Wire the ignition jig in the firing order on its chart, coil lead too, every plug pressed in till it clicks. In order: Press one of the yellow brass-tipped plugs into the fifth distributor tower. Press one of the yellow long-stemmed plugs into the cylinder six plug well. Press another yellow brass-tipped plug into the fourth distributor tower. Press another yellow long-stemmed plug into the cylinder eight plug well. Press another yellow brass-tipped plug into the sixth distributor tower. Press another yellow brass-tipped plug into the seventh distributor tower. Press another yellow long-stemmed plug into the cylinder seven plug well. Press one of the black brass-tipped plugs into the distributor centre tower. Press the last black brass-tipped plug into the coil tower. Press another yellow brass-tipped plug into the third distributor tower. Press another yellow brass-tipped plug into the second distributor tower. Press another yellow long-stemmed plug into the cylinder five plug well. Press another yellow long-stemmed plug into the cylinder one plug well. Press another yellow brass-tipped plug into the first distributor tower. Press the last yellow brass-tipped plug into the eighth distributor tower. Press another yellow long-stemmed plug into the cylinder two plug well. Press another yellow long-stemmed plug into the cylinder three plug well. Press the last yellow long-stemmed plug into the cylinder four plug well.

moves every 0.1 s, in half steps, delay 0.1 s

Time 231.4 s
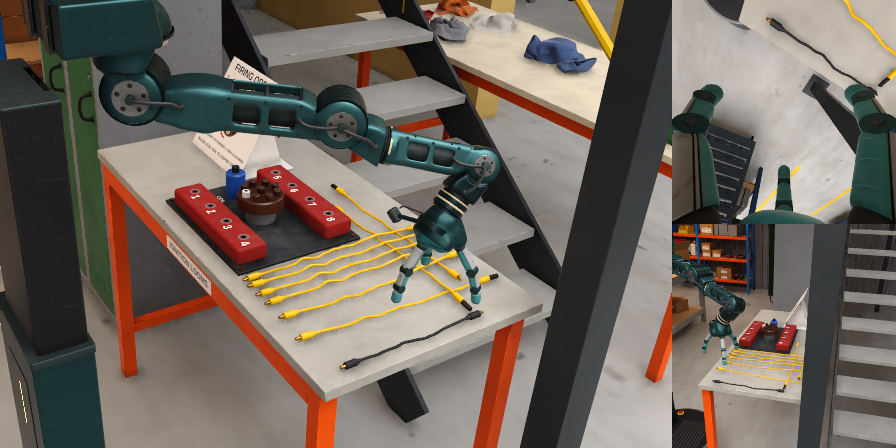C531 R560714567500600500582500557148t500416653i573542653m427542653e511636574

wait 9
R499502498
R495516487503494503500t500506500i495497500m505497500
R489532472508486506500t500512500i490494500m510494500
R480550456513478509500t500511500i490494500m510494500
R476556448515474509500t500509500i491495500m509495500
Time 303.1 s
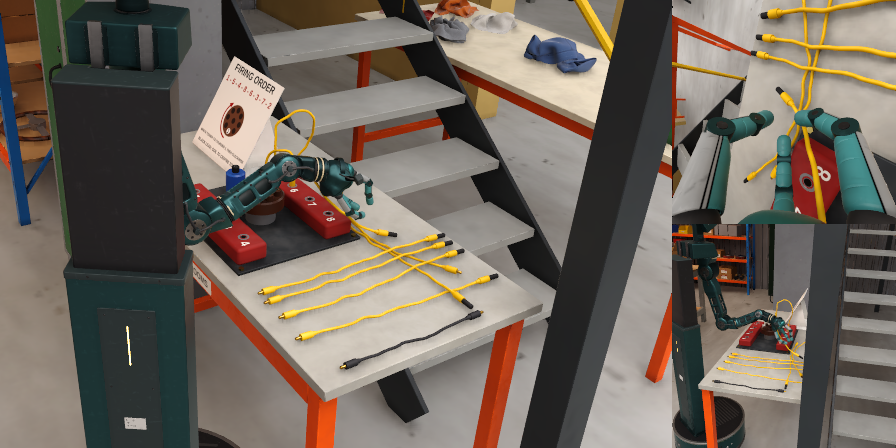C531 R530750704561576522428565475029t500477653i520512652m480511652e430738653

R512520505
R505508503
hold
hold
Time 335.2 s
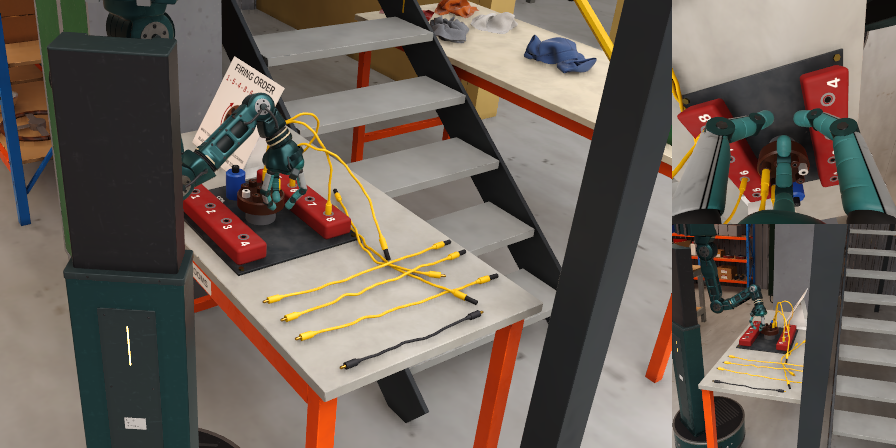C531 R480740683492600497402493518029t500477652i519511652m480512652e421710649

R536532400471514524500
R535532398471514524500
R533532396473514524500
R531530397473514524500
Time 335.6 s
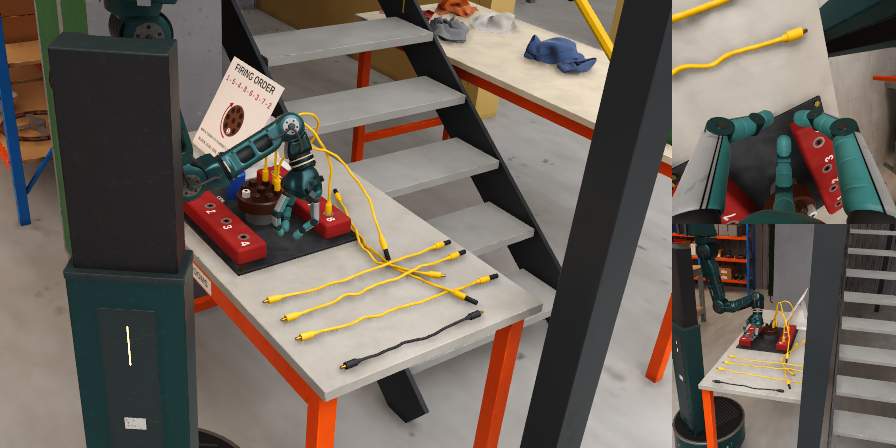C531 R487747662473594480407480531029t500477652i519511652m480512652e428709650

R527530400473514524500
R521528414475512521500
R511524433480510518500
R504518460485506512500
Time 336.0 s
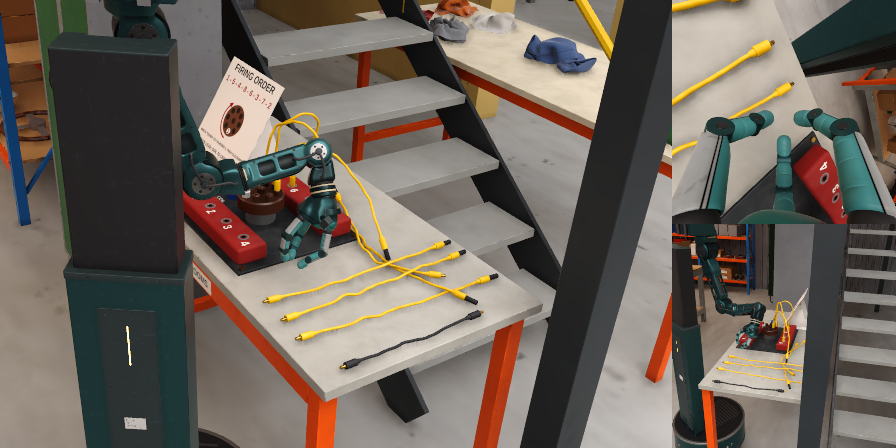C531 R491753642455583468415471544029t500477652i519511652m480512652e438706649

R500514477490502509500
R497510490495500505500
hold
R500500500498500501500
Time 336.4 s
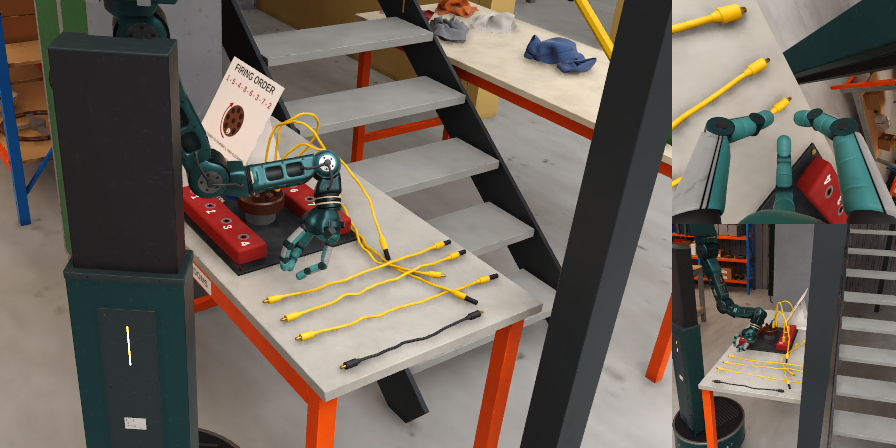C531 R491755637449578464418468547029t500477652i519511652m480512652e442705649

R500500500
hold
hold
R493510498499502502500
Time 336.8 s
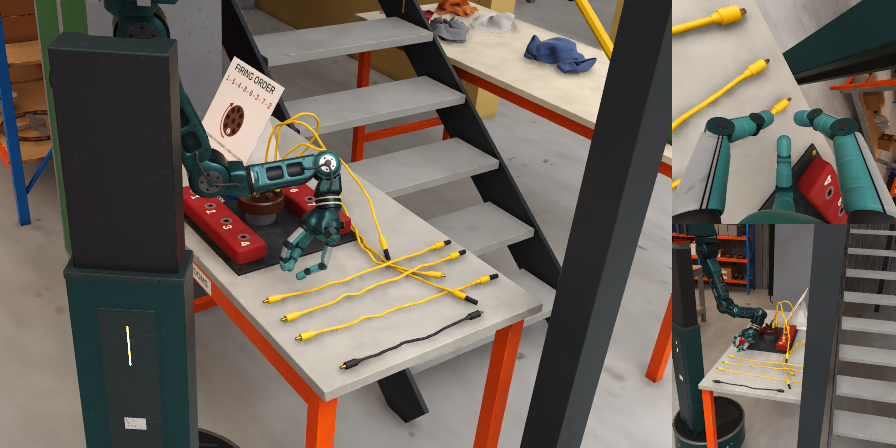C531 R491755637449578463418469547029t500477652i519511652m480512652e442705649

R486520493497504505500
R480532487494506508500
R475540484492508510500
R475540484493508512500
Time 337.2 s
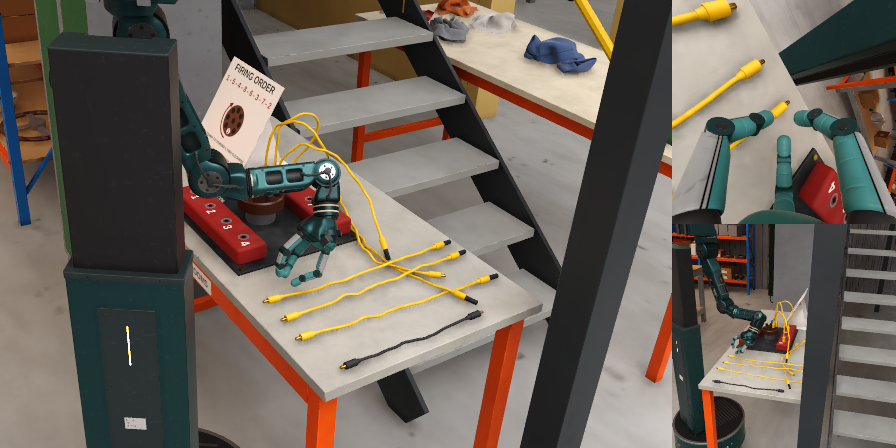C531 R488760635445574463421467551029t500477652i519511652m480512652e442705649

R478536485494506510500
R482532488496504507500
R485526491
R490520494498502501500
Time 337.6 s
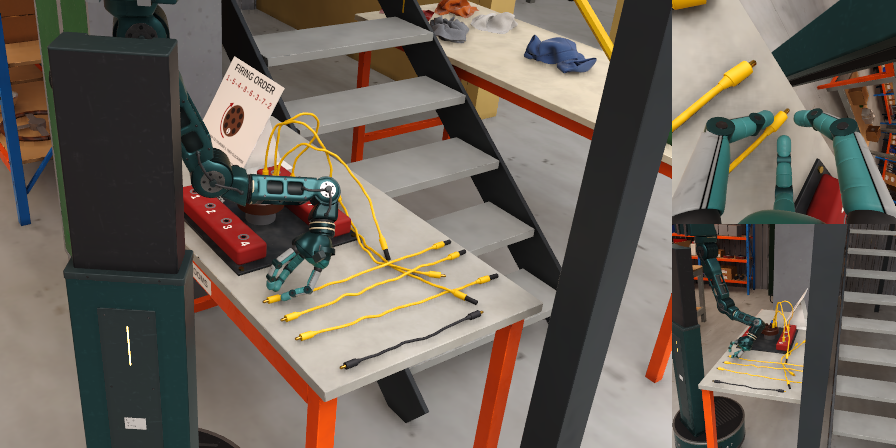C531 R483767632438569462425463556029t500477652i519511652m480512652e443704649

R491518496
R493514498
R495508497
Rt500498501
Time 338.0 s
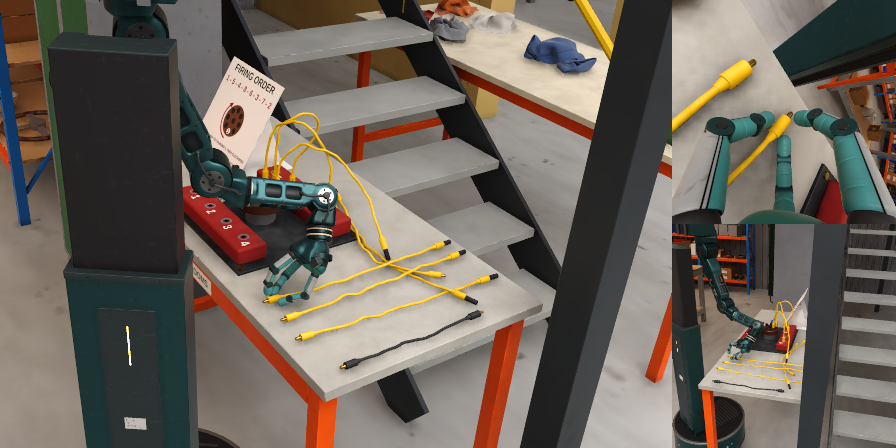C531 R482770632438569462426464556028t500479651i519511652m480511652e443704649

R496506499
Rt500500501i498499500m501499501
Rt500502501i496498500m503498501
Rt500502501
Rt500503501i496498500m504498500
Rt500503501i496498500m503498500
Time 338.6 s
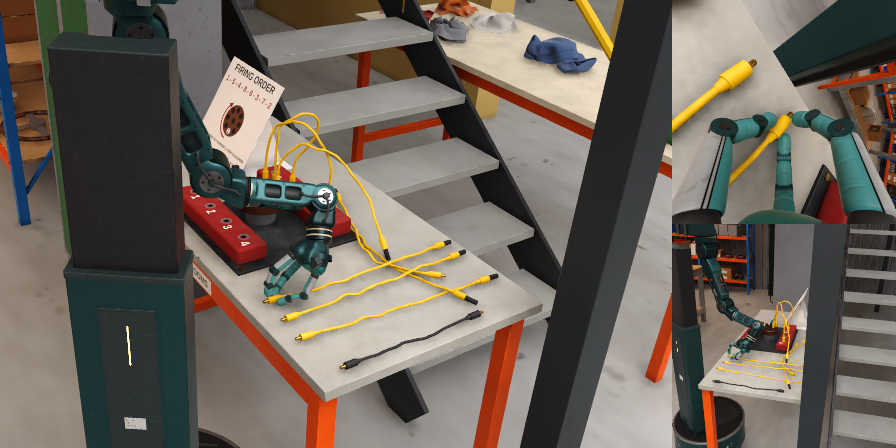C531 R482770631438569462426464556021t500482651i517510652m484509652e443704649

Rt500501499i496498498m504498498
Rt500507496i489494493m512493493
Rt500513493i483490489m519489488
R496502499t500514493i484491490m519489488
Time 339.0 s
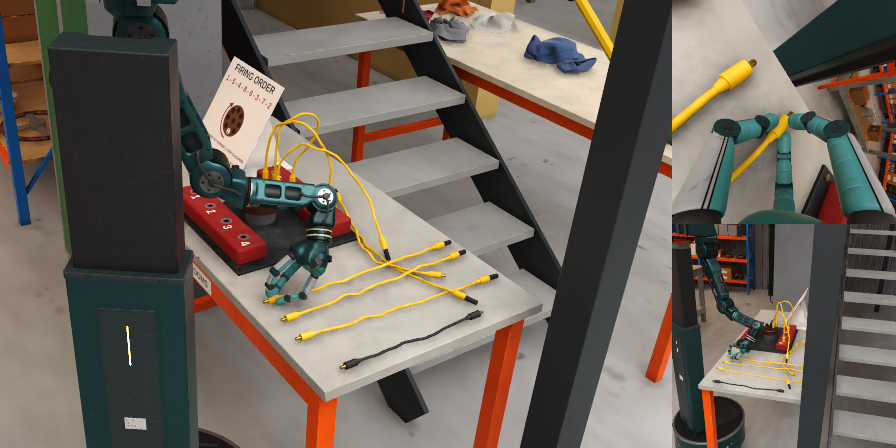C531 R482771631438569462426464556013t500484651i511506650m486508652e443704649

R484498494501498502500i489493493
R470498487501496502500
R453498477501496502500
R442500470500496500500t500513493i494496496
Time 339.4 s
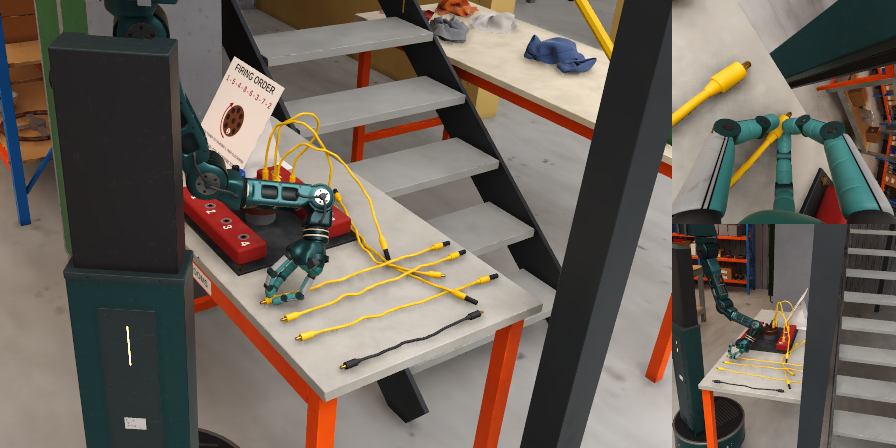C531 R479770630438568461425464555007t500485651i504503646m487507651e440706648

R437504463t500514493i492495496m517489490
R437506463499496502500
R438508462499496502500
R435514459499496502500i494497496m518490489
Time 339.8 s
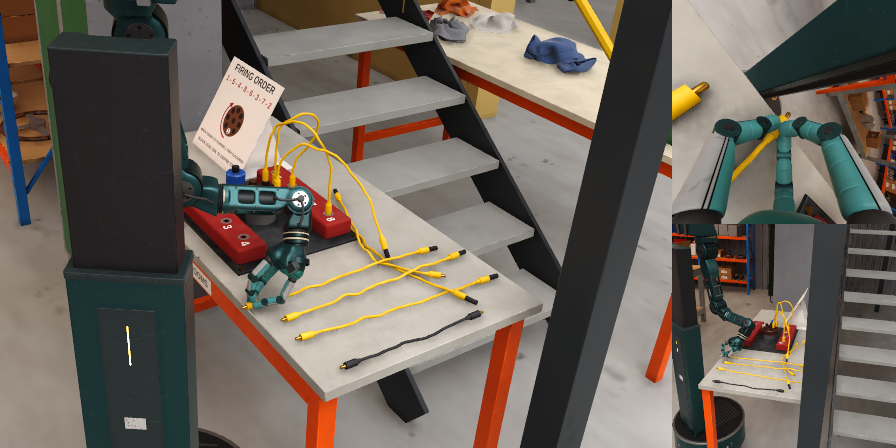C531 R468770624440569460424464553002t500487650i501501645m488507651e427709644

R442518461
R455512469499498502500t500511495i496498497
R468508480t500504498i500500499m509495494
R480506487500498500500t500495501i510506505m498501500
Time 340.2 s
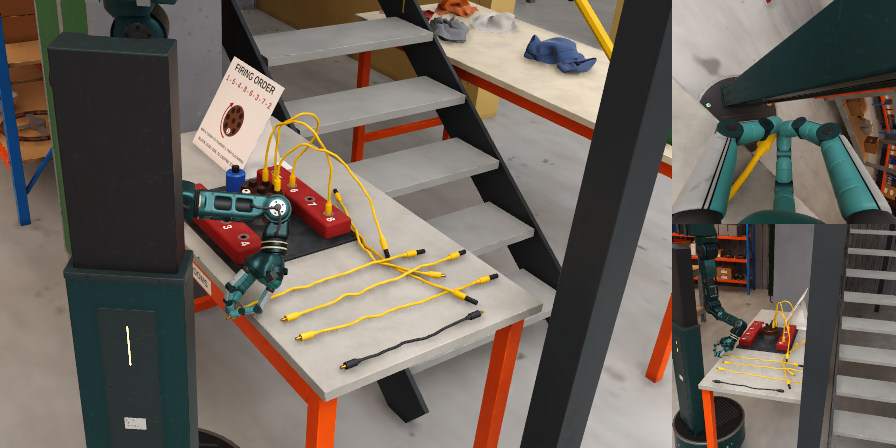C531 R457772617439568458423463552000t500489649i501501645m491505650e415711642

R492504494503498495500t500489503i517510507m491505502
R502506501506500492500i516509507m490506503
R507506504506500490500t500493502
R507506504506500490500
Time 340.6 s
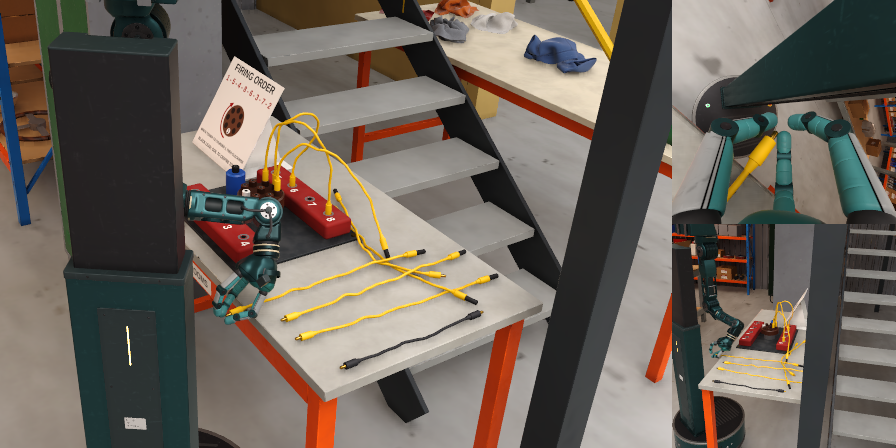C531 R455774615441570459422464551020t500480652i515509651m485509651e411711641

hold
R501502502
hold
hold
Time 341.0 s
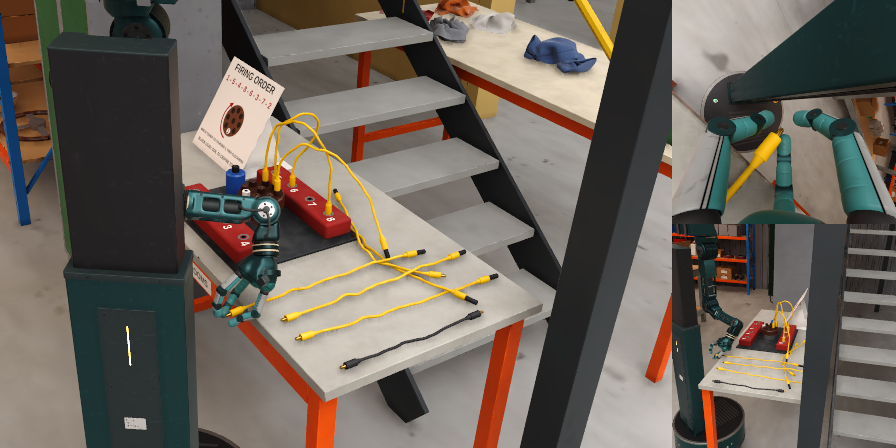C531 R456775616445574461420466550027t500478652i519511652m481511652e410711641

R505500503502500499500
R508500506
R513500511
R518500514501500498500
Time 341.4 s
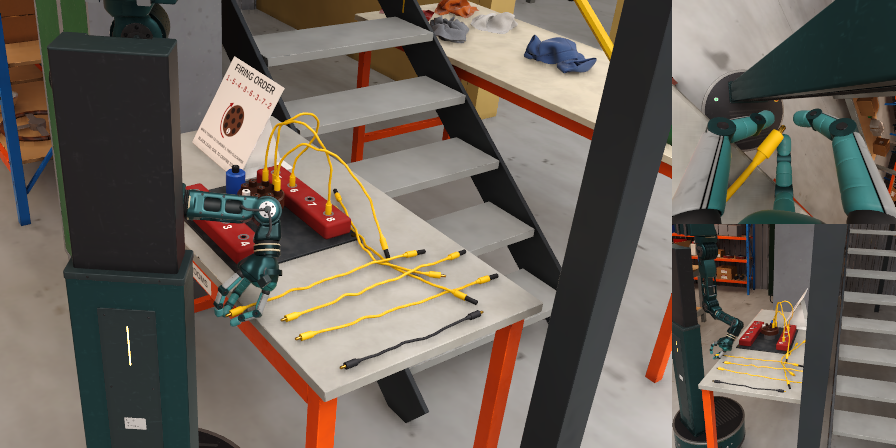C531 R457775617445574462420466550027t500478652i519511653m481511652e410711641

R520500513
R521500515
R523502517501502498500m497502501
R525502516m495503501
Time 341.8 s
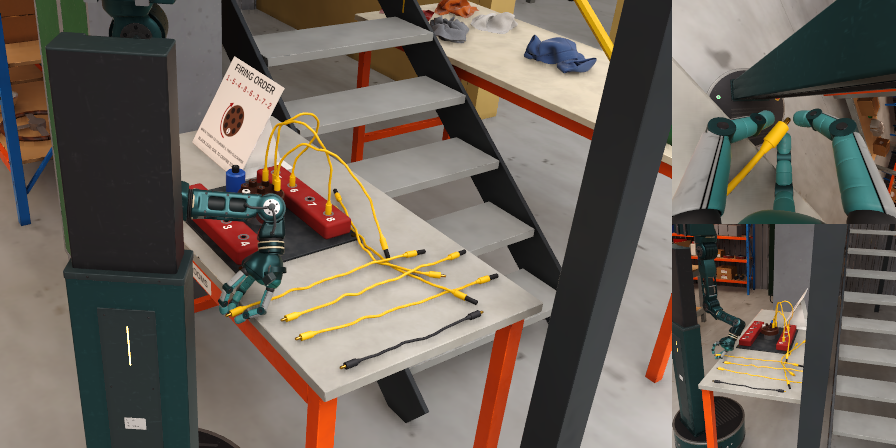C531 R459774619445574462420466549024t500478652i519511653m485508651e413711641

R527504516m493504502
R527506516t500502500i497499500m498501502
Rt500504500i496497500m500500502
Rt500499501m496502502
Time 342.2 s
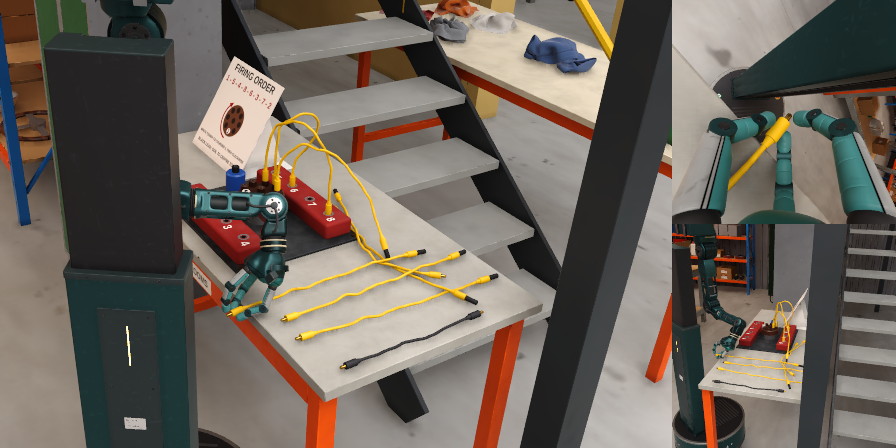C531 R460774620445575462420466549019t500480652i518510653m488507651e415711641

Ri495497500
Rt500503499i496498498m501499500
Rt500510496i489494494m509495495
Rt500516492i482490488m516491490
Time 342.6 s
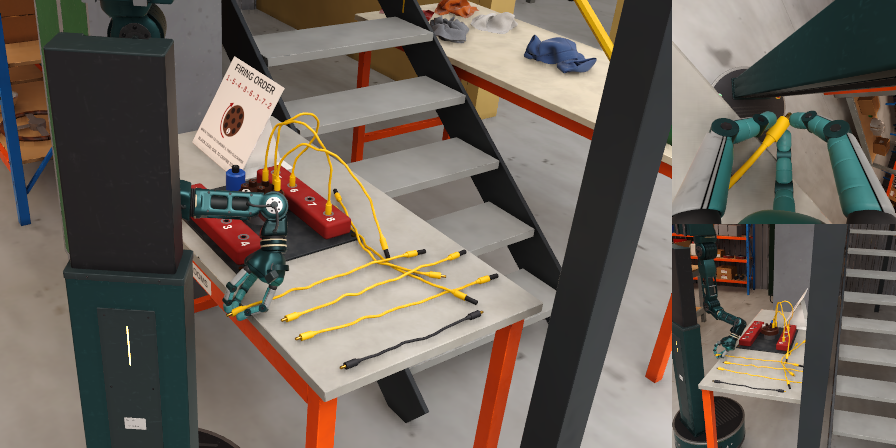C531 R460774620445575462420466549015t500481652i514508652m489506651e415711641

Rt500517491i480488486m518489487
Ri480489487m518490488
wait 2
R507502502500500500500
hold
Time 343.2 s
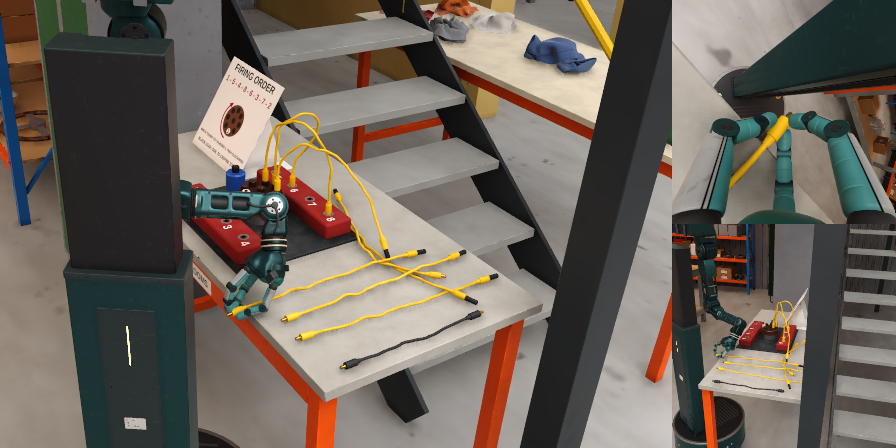C531 R460774620445575463420466549013t500482652i513508651m491505651e415711642

hold
hold
R500500500500500500500
hold
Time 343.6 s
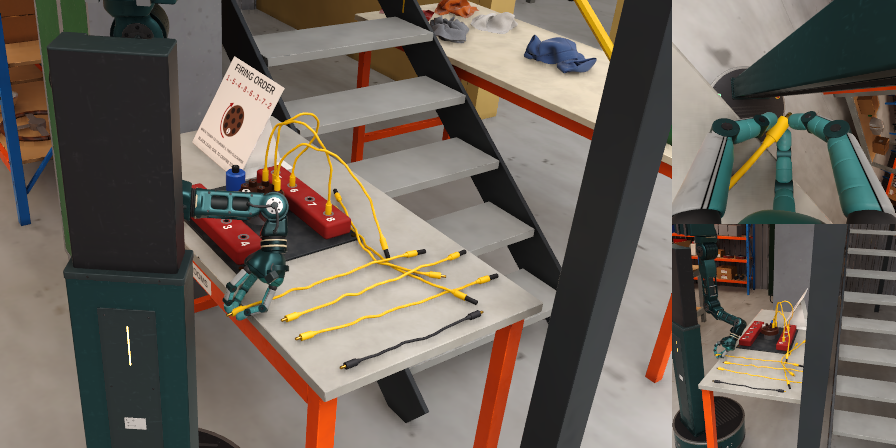C531 R460774620445575463420466549012t500482652i513507651m491505651e414711641

hold
hold
hold
hold
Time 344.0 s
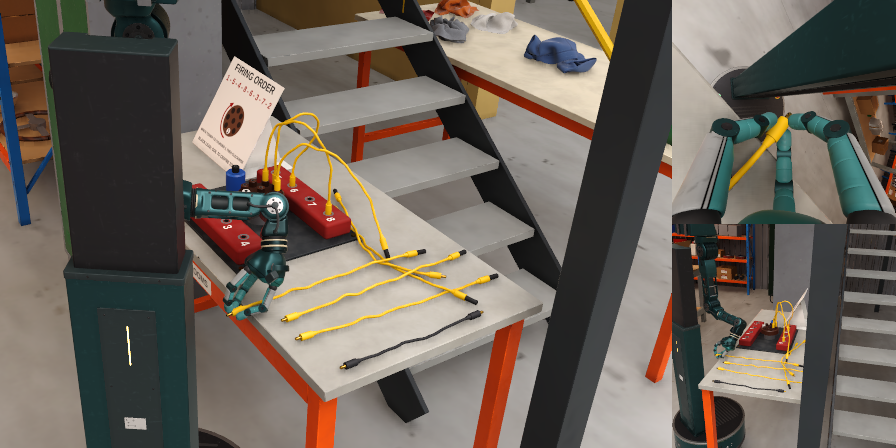C531 R460774620445575463420465549012t500482652i513507651m491505650e414711641

Rt500510495i489494493m511494493
Rt500502499i498499499m502499499
Rt500499500i501500500m499500500
Rt500499500i501501500m499501500
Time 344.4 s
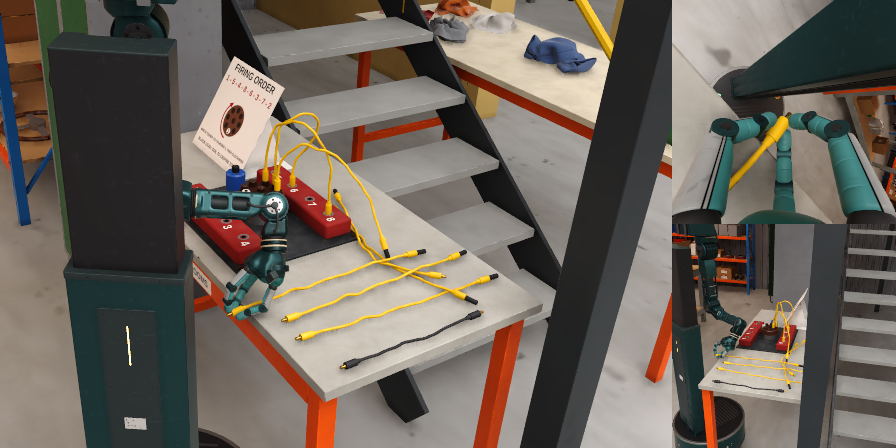C531 R460774620445575463420465549014t500481652i513508651m490506651e414711641

Rt500498500i501501500m499501500
Rt500497500i502501500m498501500
Ri502501500m498501500
Rt500497500m497501500
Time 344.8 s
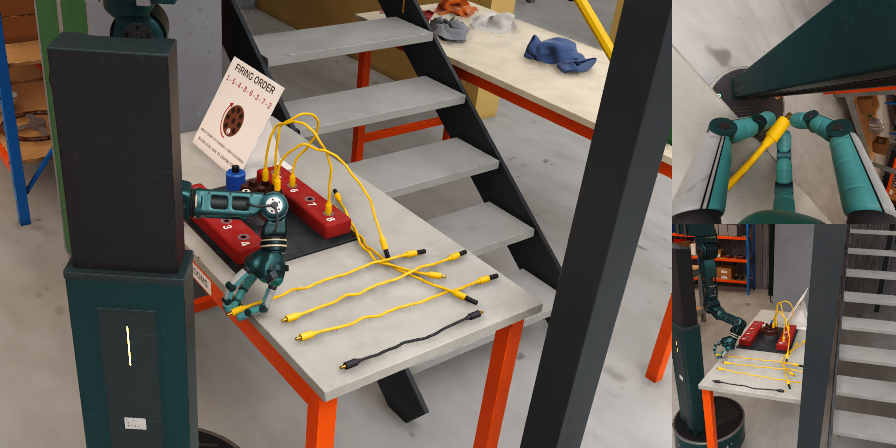C531 R460774620445575463420466549018t500479652i515509652m488507651e414711641

Rt500497500
Rt500496500
R505502503
R517504508499500498500m497502500
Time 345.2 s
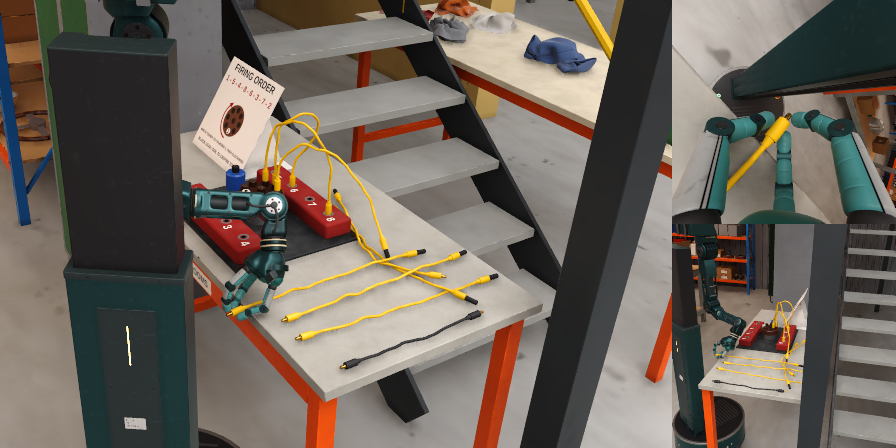C531 R460773620445575463420466549020t500478651i516509652m488507650e414711641

R521504511t500496501
R521502511501500496500
Rt500496502m495503502
hold
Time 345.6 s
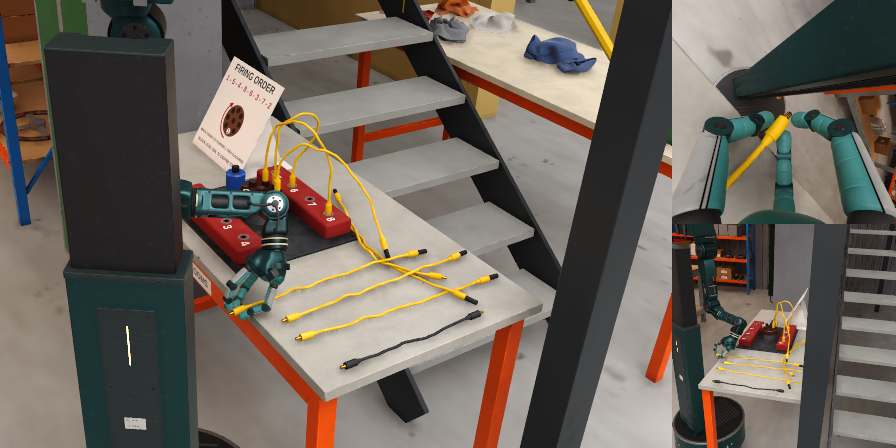C531 R461773620446575463420467549019t500477651i516509652m489506648e415711642

R514506507500502500500m494504504
Rm493504504
hold
Rm492504503
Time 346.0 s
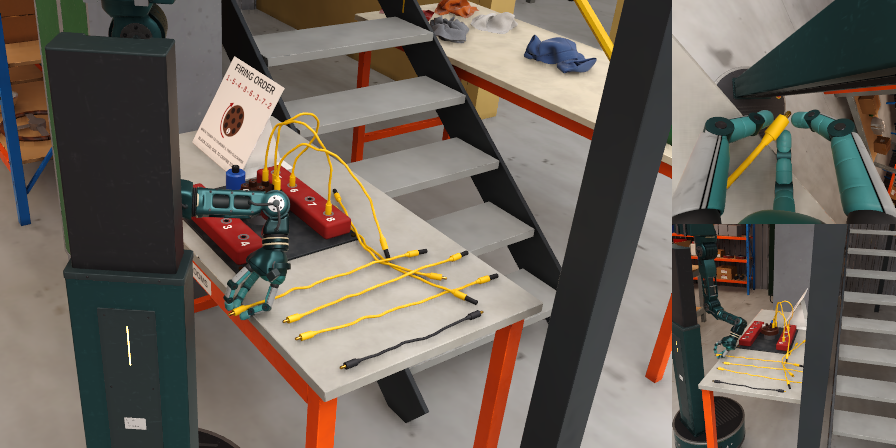C531 R461773620445575463420466549020t500477652i516509652m489506650e415711642

hold
Rt500498501m491505503
hold
hold
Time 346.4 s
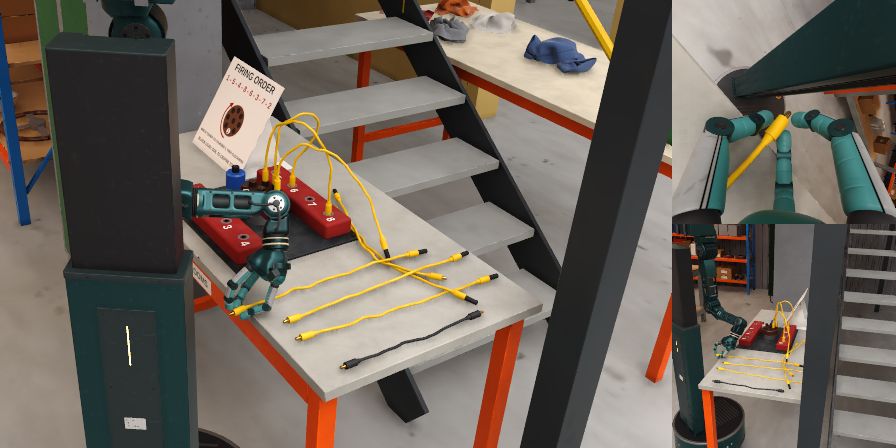C531 R461773620445575463420466549020t500477652i516509652m489506650e415711642

Rm490506504
hold
hold
R518504506497498503500m489506504
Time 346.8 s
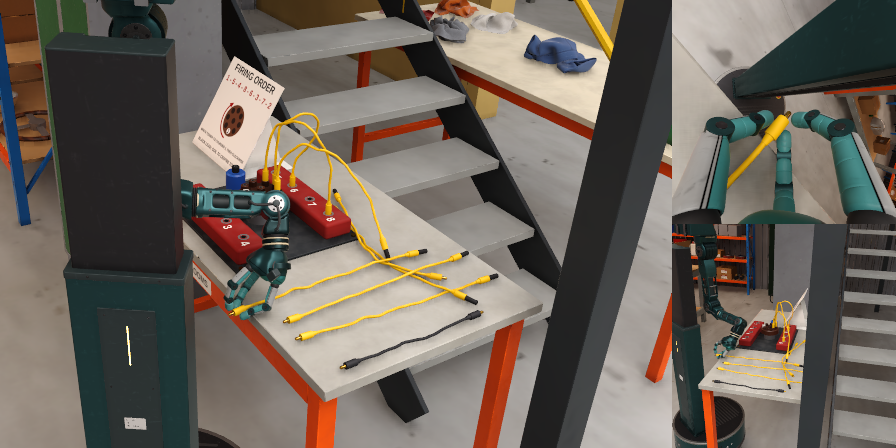C531 R461773620445575463420466549020t500477652i516509652m489507650e415711642

R522500505492496508500t500501501i499500501m493504504
Rt500508500i497498501m499501502
Rt500505500m501499501
R509506504t500501500i496498500m499501501
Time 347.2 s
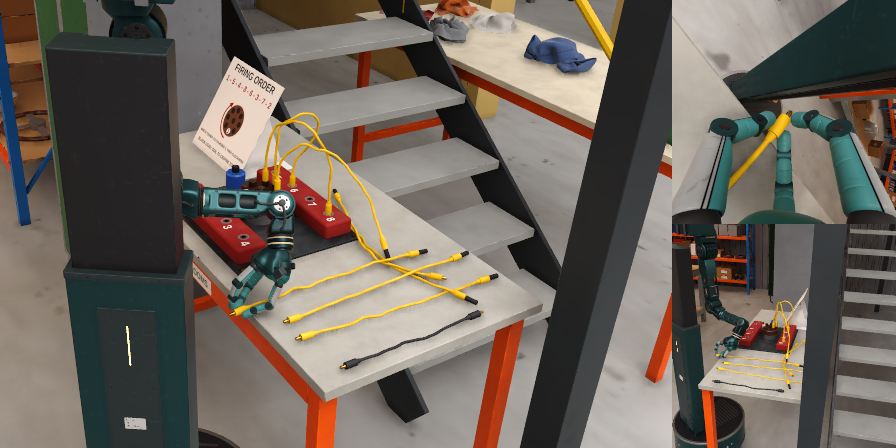C531 R463772621444572459420464548017t500481653i515509653m487507652e418710642

Rt500505497i493496496m507496496
Rt500512494i486492491m515491490
Rt500517491i482489487m521488486
Ri484491489
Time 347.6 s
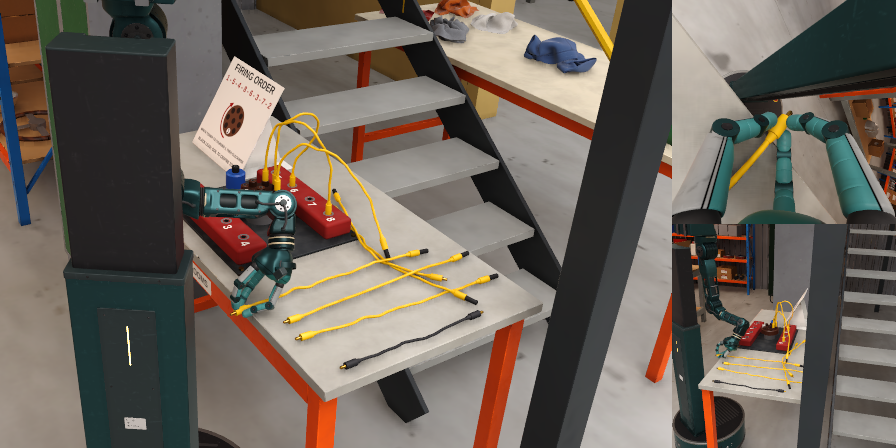C531 R463772621443572459420465549012t500482652i510506651m489506651e419710642

Rm519489488
hold
hold
R503488505500500494500
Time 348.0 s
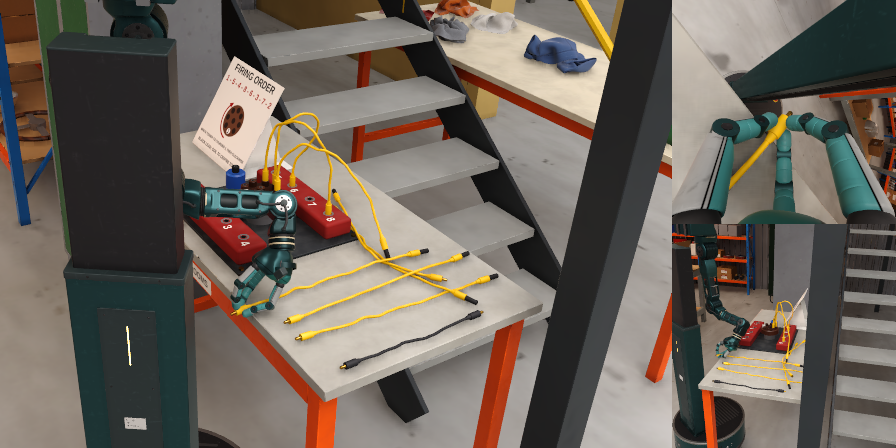C531 R464772621443572459420465549011t500482652i510506650m489506651e419710642

R501470510501500487500
R495446522504502482500t500514493i488493492m516491490
R489432538507502478500t500512494i490495494m514492491
R487424553511500472500t500514493i488494492m516490490
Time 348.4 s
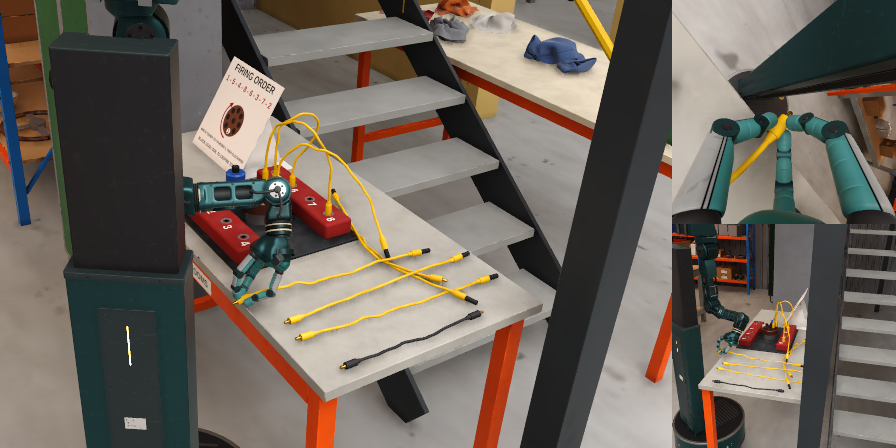C531 R464765624450578461417471549011t500482652i510506650m489506651e414711642

R486424564515500471500t500515492i486492491m518489488
R488424571518500473500t500516491i485492490m519489487
R491426575518498473500t500516492
R489428575520498472500
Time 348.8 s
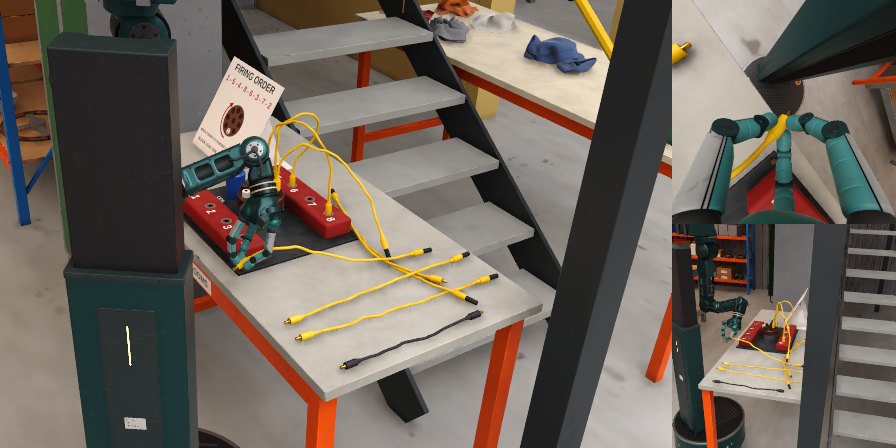C531 R462749638469590470412485546011t500482652i510506650m489506651e406710639

R487432578522498472500
R491440583525498471500
R494448588525498471500
R500460593525498471500
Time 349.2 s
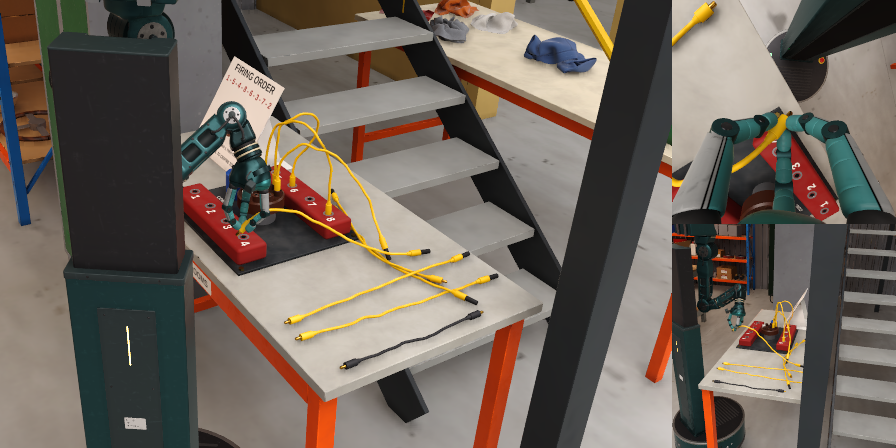C531 R460736655490598484409497542011t500482652i510506650m489506651e404710636

R506474600526496473500
R508486603526496473500
R510494603526496473500
R512500602526496473500i486492491m518488488
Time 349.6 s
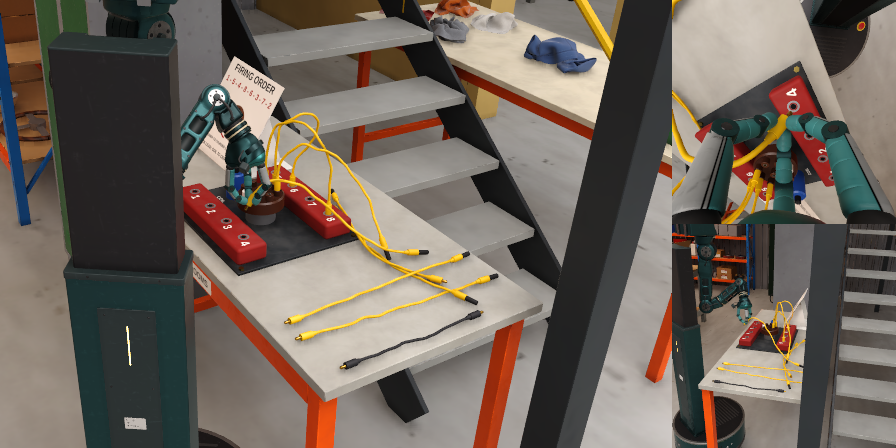C531 R462731675510599501409509541011t500482652i510506650m489506651e408710636

R514506602528496472500m518488488
R513510598527494470500m518488488
R514516592527494470500m518488488
R514520585530494472500m518488488
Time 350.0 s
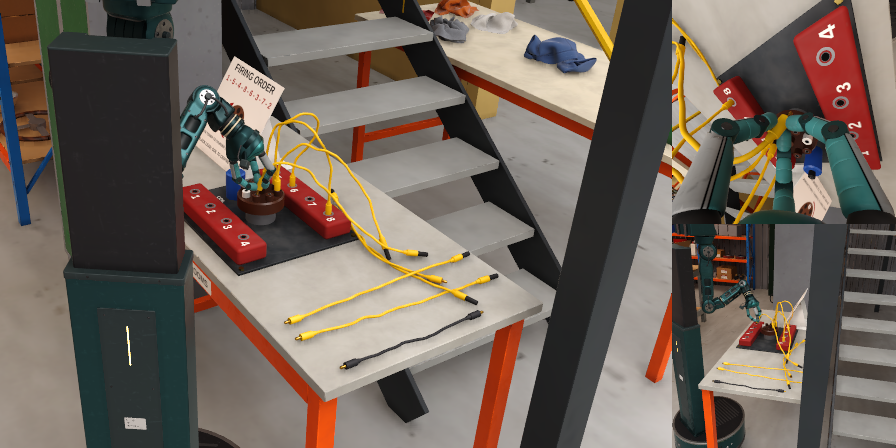C531 R465732696530593520411520540011t500482652i510506650m489506651e410711637

R512524577530492472500i486493491m518488487
R509524558526492474500m518488487
R504524540522494480500m518487487
R504520522515496486500i486493491m518487487
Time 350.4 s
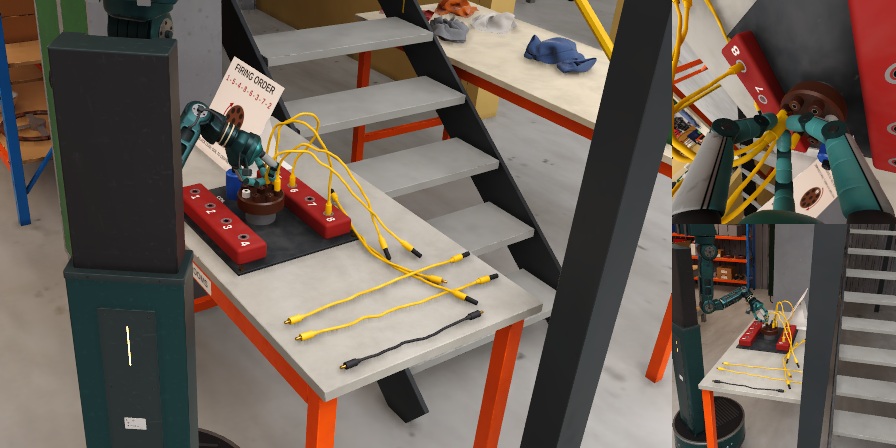C531 R468736711545581538413529541011t500482652i510506650m489506651e410710635

R501514510510496491500t499512495i492496496m512491493
R501508502507498494500i492496496m512491493
Ri492496496m512491493
Rt499512494i492496496m512490492
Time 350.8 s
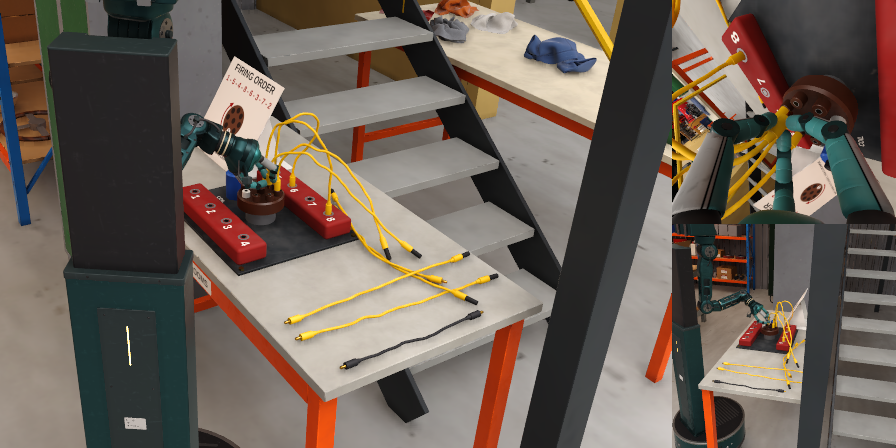C531 R468739714549575544414531541012t500482652i510506651m489506651e410710632

Rt499512494i492496496m512490492
Rt499512494i492496496m512490492
Rt499512494i492496496m512490492
R500502500t499512494i492497496m512490492
R500510500499500496500t499512494i493497496m512490492
